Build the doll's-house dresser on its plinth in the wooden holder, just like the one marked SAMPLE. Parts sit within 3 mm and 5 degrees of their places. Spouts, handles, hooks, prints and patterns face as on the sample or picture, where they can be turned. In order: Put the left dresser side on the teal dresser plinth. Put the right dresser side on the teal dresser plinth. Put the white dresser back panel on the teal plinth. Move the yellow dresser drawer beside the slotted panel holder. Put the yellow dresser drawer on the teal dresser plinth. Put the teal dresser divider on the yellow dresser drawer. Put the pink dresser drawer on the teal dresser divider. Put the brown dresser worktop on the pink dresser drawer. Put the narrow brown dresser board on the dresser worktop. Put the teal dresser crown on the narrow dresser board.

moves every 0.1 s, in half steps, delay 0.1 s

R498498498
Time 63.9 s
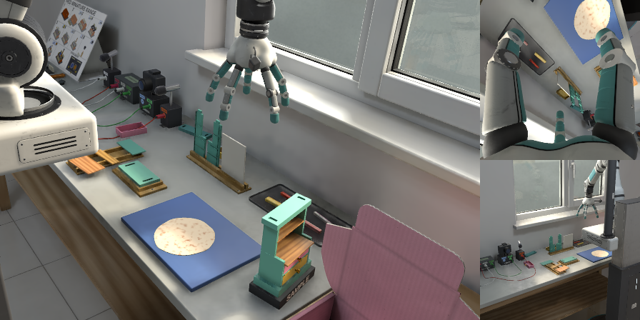C527 R512593500500600500439500579158t500410647i585472647m553573647r447573647l415472647e433474467

R498504498
R498518498e502518500
R498534498e500536500
R498540498e498544500
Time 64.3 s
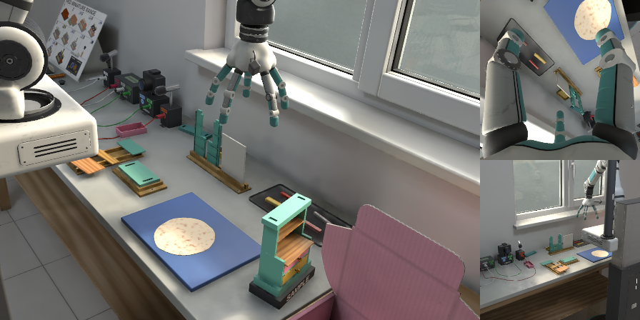C527 R511598500500600500439500580158t500410647i585472647m553573647r447573647l415472647e433478467

R500534498e496542498
R500522498e498528500
R498508498
hold
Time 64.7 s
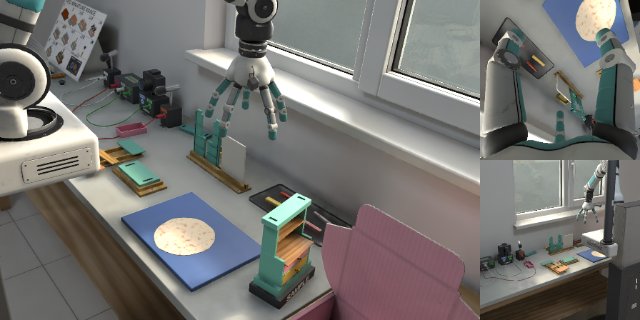C527 R512603500500600500439500580158t500410647i585472647m553573647r447573647l415472647e433484467

hold
hold
hold
B497500500
B486500500
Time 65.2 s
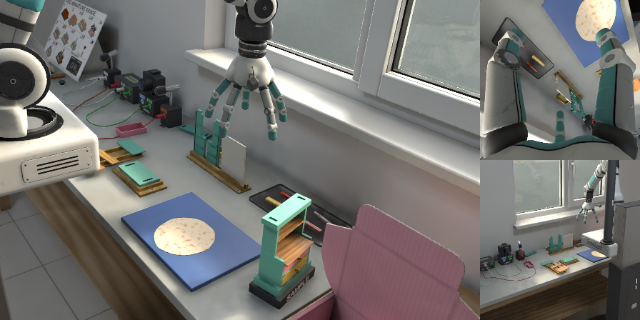C527 R511603500500600500439500580158t500410647i585472647m553573647r447573647l415472647e433484467

B472500500
B462500500
B462500500
B472500500
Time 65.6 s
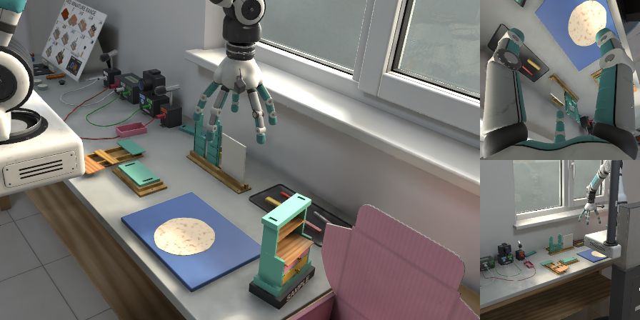C527 R503603493500600500439500580158t500410647i585472647m553573647r447573647l415472647e424484461

hold
hold
hold
hold
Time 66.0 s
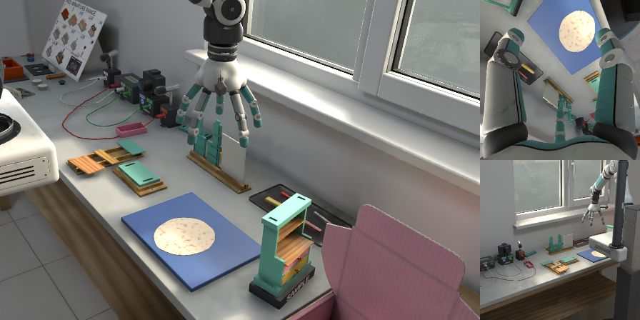C527 R497603489500600500439500580158t500410647i585472647m553573647r447573647l415472647e419484457

hold
hold
hold
hold
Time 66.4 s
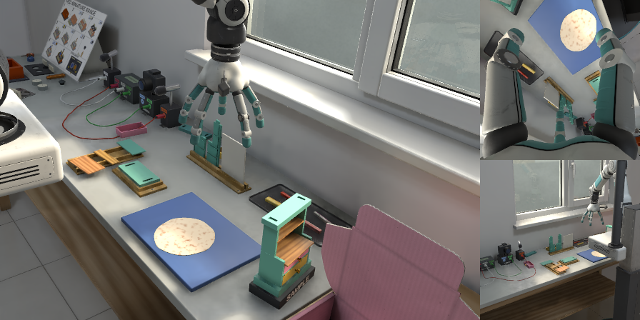C527 R497603489500600500439500580158t500410647i585472647m553573647r447573647l415472647e419484457

hold
hold
hold
Ri505498498l495498498
Ri514496493l486496493
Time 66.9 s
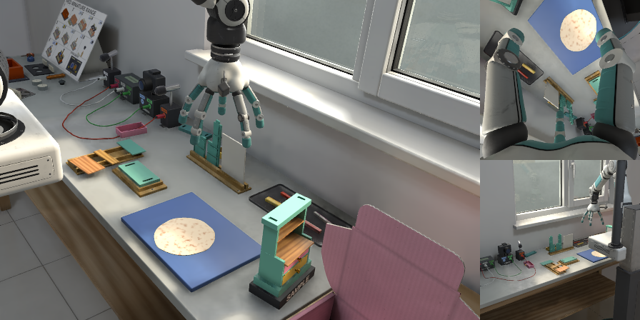C527 R498603489500600500439500580158t500410647i586472647m553573647r447573647l414472647e419484457

Ri518494490l482494490
Ri520494486l480494486
Ri515495489l485495489
Ri510497492l490497492
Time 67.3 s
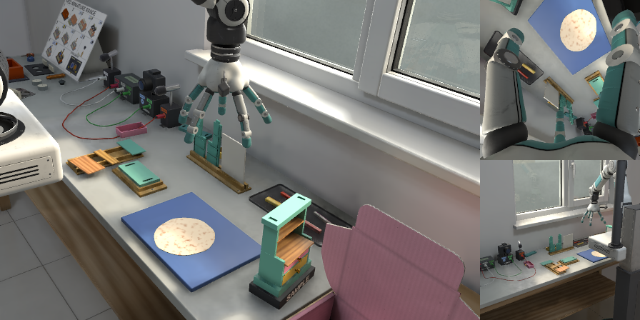C527 R498603489500600500439500580158t500410647i606466635m553573647r447573647l394466635e419484457

hold
hold
R511498491t500502500m499498500r501498500
R525498482502500502500t500505500m497496500r503496500
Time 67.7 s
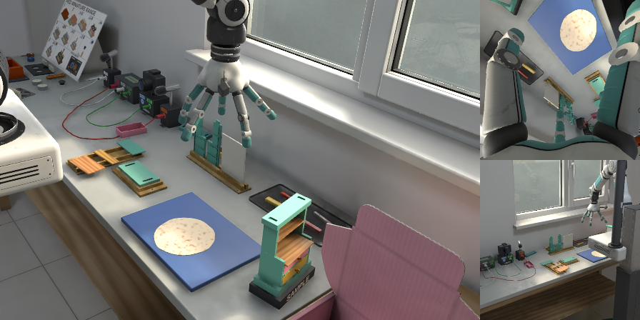C527 R498603489500600500439500579158t500411647i613463629m552572647r448572647l387463629e420484457

R546498467506498504500t500508500m495493500r505493500
R565496454508496505500t500510500m494492500r506492500
R582496444508496505500t500510500m494492500r506492500
R593498436508498505500t500508500m494492500r506492500
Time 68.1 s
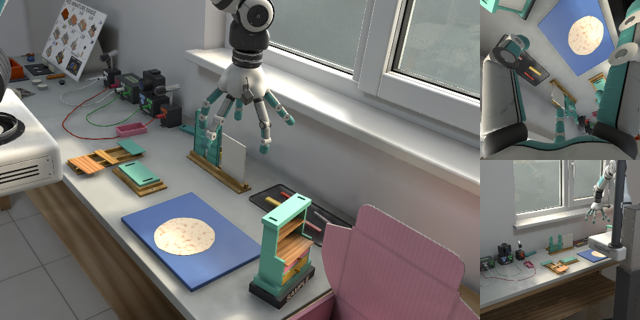C527 R512603480496600505438494578139t500422647i613463629m546563647r454563647l387463629e430488455

R599498433508498505500t500506500m494491500r506491500
R599496433508496505500t500505500m494491500r506491500
R599496435510496505500t500506500m494491500r506491500
R597496435510496505500t500507500m493491500r507491500
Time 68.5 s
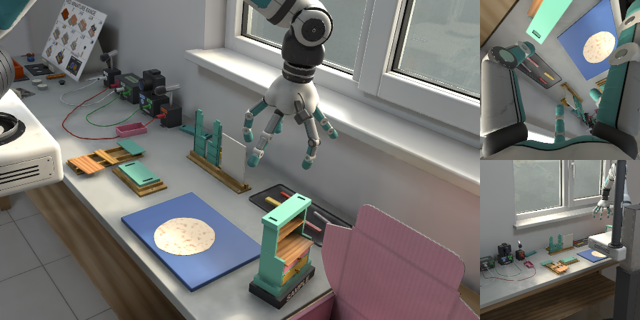C527 R532602467492599510436487576120t500429647i613463629m539553647r461553647l387463629e443496452

R586496442508498505500t500508500m493491500r507491500
R572496451506498502500t500508500m493491500r507491500
R548498467504498500500t500508500m493491500r507491500
R529498480502500500500t500508500m493491500r507491500
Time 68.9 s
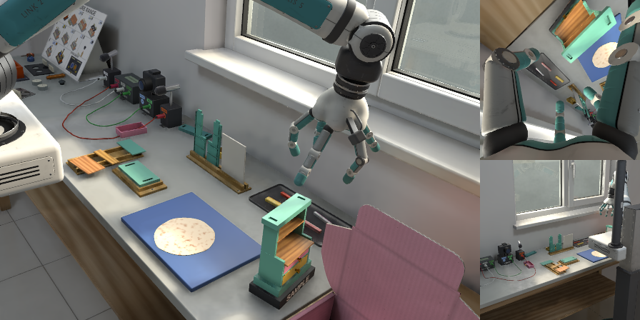C527 R550602455488598516435480574096t500439647i613463629m531543647r469543647l387463629e459510446

R513496491502500500500t500508500m493491500r507491500
Rt500509500m493490500r507490500
Rt500510500m493490500r507490500
Rt500511500m493490500r507490500
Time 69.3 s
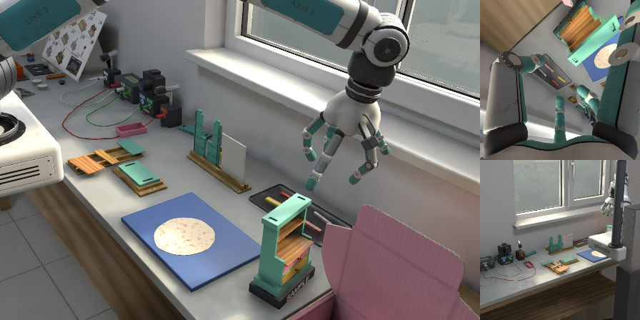C527 R553602454487598517435479573070t500450647i613463629m523532647r477532647l387463629e462514444

Rt500511499m493490499r507490499
Rt500511499m493490499r507490499
R496496500t500511500m496495500r504495500
Rt500511500m497496500r503496500
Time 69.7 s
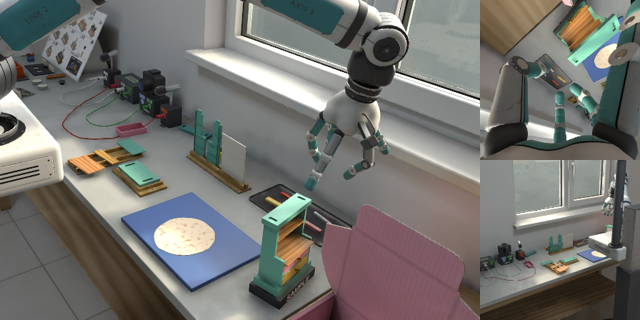C527 R553602454487598517435479573042t500464646i613463629m515520647r485520647l387463629e462514444

R496496500t500511500m498497500r502497500
Rt500508500m499499500r501499500
Rt500507497i499500501m495493497r505493497l501500501
Rt500501500i499500500m500499500r500499500l501500500
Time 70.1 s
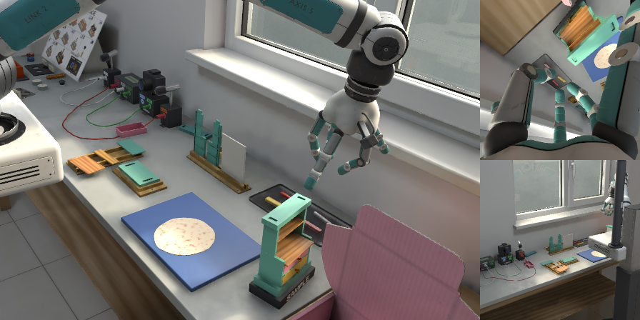C527 R553602454487598517435479573027t500477646i613463629m512517646r488517646l387463629e462514444

R494500506498502500500t500502500
R487500517498508500500t500507497i499500500m497495497r503495497l501500500
R477502537496516502500t500500501i503499497m501501501r499501501l497499497
R466506556494524502500t500499501i504499496m500501500r500501500l496499496
